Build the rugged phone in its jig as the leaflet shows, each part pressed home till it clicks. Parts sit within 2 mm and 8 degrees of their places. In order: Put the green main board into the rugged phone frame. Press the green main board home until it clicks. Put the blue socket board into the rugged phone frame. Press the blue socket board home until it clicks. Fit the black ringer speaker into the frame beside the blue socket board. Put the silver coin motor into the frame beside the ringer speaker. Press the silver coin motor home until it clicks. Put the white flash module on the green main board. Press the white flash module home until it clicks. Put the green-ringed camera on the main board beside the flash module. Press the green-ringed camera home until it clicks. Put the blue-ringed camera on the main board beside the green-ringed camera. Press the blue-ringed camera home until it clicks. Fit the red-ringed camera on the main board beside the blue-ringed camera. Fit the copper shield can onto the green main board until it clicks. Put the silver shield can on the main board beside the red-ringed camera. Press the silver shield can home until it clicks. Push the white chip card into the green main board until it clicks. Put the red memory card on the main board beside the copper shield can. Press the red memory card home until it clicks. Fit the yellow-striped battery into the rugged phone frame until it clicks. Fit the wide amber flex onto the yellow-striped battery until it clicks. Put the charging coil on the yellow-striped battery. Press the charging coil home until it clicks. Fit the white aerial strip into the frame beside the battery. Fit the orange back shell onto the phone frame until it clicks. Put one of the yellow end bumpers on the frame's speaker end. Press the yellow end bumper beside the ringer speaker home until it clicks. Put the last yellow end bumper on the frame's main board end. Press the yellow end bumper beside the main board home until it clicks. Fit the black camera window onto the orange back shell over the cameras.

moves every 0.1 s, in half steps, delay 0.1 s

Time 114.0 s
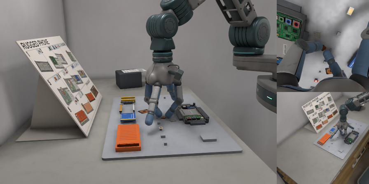C514 R520568437500600500409500541009t500486657i624500638m500514657r376500638e570463471

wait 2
Rt500505500m500495500
hold
Rt500505500m500495500
Rt500505500m500495500
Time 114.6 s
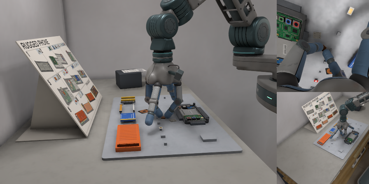C514 R520568437500600500409500541003t500489658i624500638m500511657r376500638e570463471

Rt500504498m500495497
Rt500515491i498500502m500478486r502500502
Rt500525482i494500505m500463471r506500505
Rt500529478i493500506m500459463r507500506
